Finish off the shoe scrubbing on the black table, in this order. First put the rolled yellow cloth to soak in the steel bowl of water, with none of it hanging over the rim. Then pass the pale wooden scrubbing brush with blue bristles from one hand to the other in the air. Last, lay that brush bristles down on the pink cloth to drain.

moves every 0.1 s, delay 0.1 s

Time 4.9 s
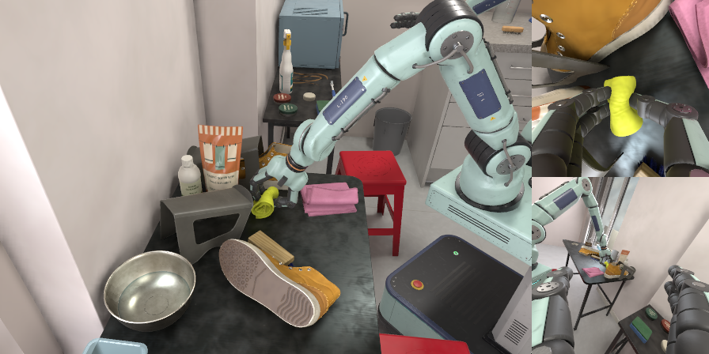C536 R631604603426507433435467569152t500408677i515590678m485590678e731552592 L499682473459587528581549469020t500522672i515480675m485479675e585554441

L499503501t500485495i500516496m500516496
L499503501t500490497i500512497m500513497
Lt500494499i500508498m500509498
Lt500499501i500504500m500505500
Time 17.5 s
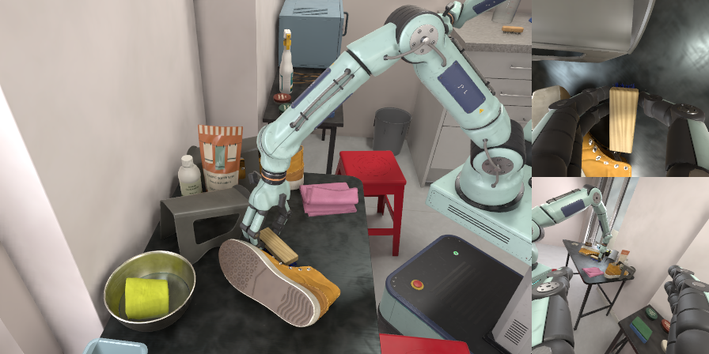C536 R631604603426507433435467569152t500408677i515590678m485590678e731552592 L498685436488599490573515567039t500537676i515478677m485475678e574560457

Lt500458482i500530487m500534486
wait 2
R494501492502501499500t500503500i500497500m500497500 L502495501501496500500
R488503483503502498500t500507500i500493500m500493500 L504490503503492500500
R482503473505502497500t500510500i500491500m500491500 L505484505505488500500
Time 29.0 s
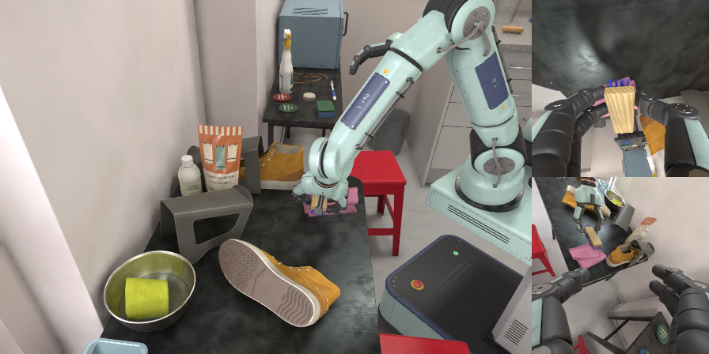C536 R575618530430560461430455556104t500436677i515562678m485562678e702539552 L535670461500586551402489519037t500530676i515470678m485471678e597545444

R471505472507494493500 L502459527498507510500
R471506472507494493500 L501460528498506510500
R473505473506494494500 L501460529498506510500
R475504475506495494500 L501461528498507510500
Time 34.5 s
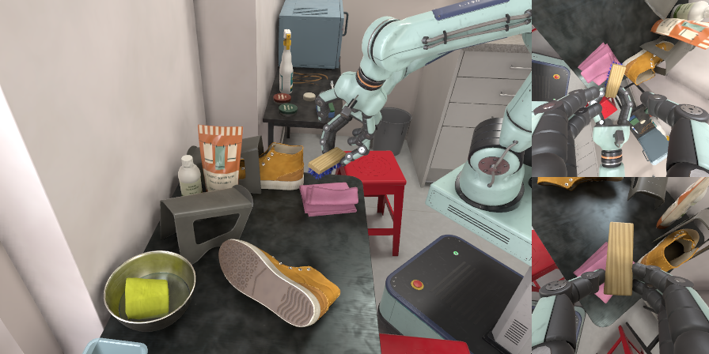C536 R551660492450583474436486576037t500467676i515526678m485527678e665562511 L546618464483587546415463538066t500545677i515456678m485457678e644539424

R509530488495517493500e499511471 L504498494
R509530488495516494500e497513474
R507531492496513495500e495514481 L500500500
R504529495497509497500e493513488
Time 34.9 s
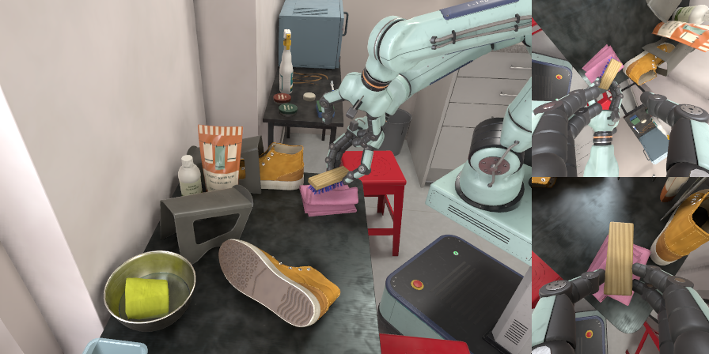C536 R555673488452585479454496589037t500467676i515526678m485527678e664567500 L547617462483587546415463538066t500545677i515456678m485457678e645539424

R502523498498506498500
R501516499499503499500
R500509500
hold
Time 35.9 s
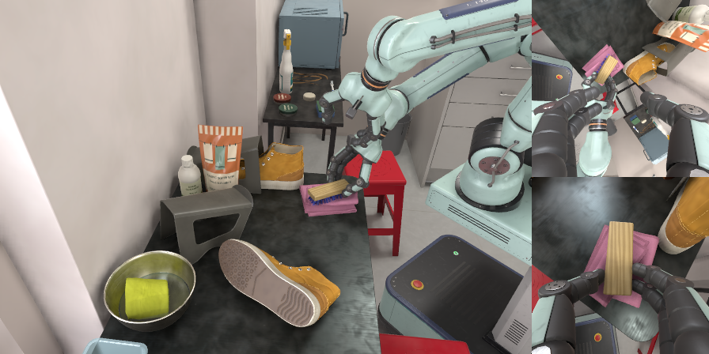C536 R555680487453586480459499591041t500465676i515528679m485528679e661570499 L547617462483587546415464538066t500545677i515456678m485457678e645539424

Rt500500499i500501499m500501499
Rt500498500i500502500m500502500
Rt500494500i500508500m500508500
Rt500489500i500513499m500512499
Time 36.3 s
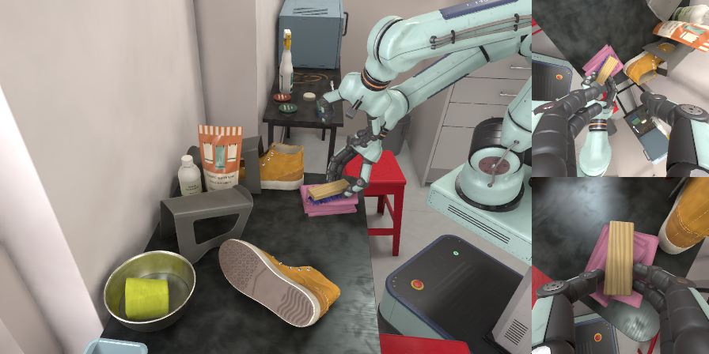C536 R555681487453586480459499591047t500462676i515531678m485531679e661570499 L547617462483587546415464538066t500545677i515456678m485457678e645539424

Rt500489500i500513499m500513499
Rt500494501i500508500m500508500
Rt500499500m500504500
R501498500t500502500
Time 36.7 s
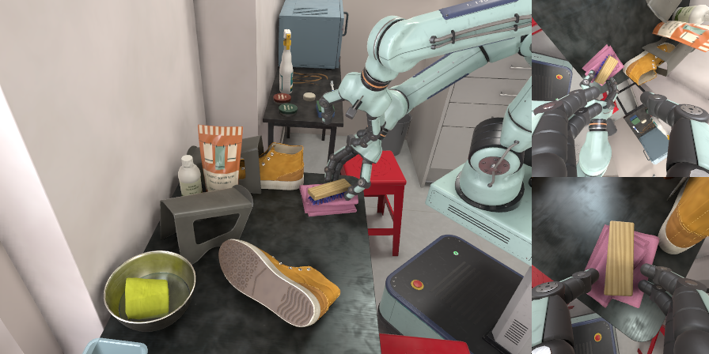C536 R555681487453586480459499591068t500453677i515543678m485543678e661570499 L547617462483587546415464538066t500545677i515456678m485457678e645539424

R504490501
R507480503
R513470505
R520465506
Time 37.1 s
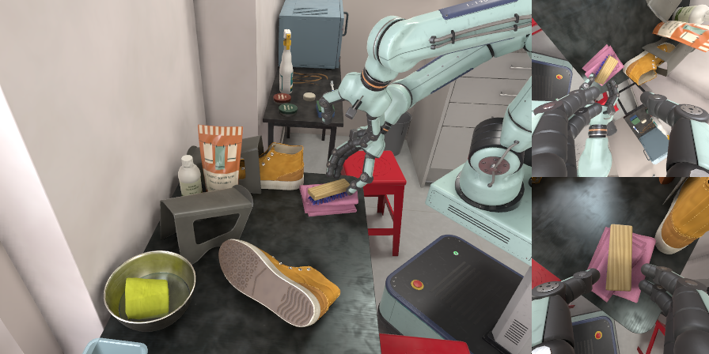C536 R557675488453586480459499591067t500454676i515544678m485544678e663568499 L547617462483587546415464538066t500545677i515456678m485457678e645539424

R529466509
R536471510
R536477509
R531482508
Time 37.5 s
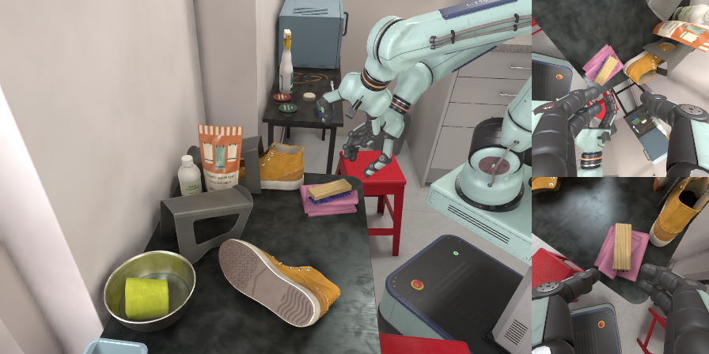C536 R572660492452586480460499591067t500454676i515544678m485544678e679552503 L547617462483587546415464538066t500545677i515456678m485457678e645539424

R522487506
R515492504
R508496502
hold
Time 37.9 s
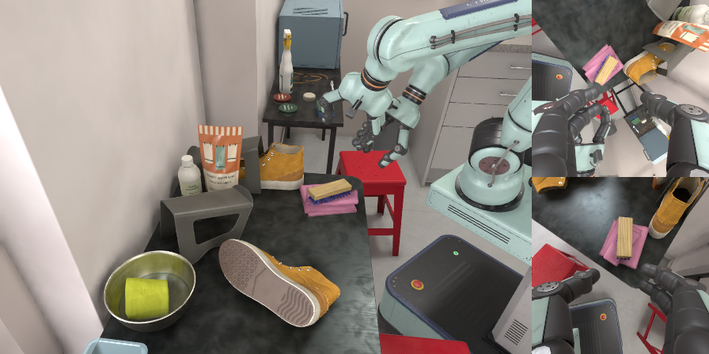C536 R578656494453586480459499591067t500454676i515544678m485544678e685548504 L547617462483587546415464538066t500545677i515456678m485457678e645539424

hold
hold
R500500500
hold
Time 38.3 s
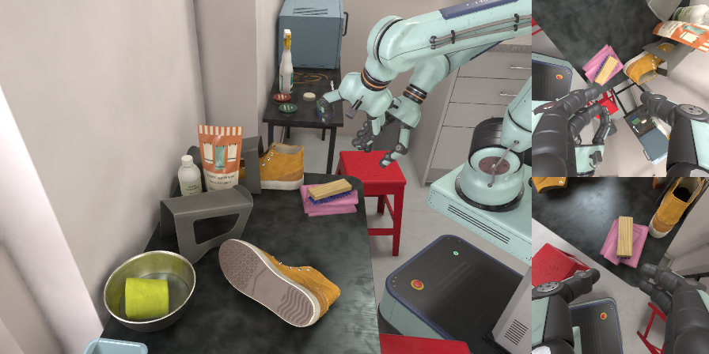C536 R579656494453586480459499591067t500454676i515544678m485544678e686548504 L547617462483587546415464538066t500545677i515456678m485457678e645539424

hold
hold
hold
hold
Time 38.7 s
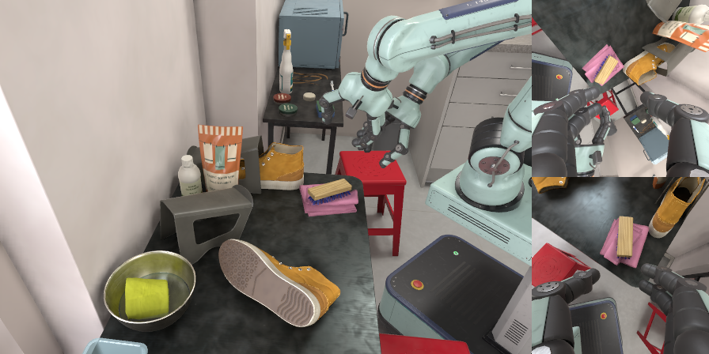C536 R579656494453586480459499591067t500454676i515544678m485544678e686548504 L547617462483587546415464538066t500545677i515456678m485457678e645539424

hold
hold
hold
hold
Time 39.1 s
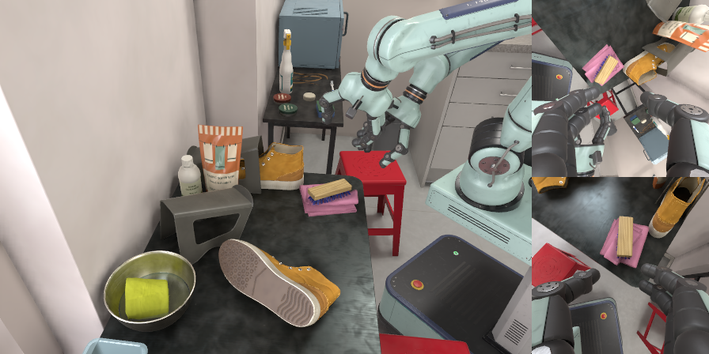C536 R579656494453586480459499591067t500454676i515544678m485544678e686548504 L547617462483587546415464538066t500545677i515456678m485457678e645539424

done
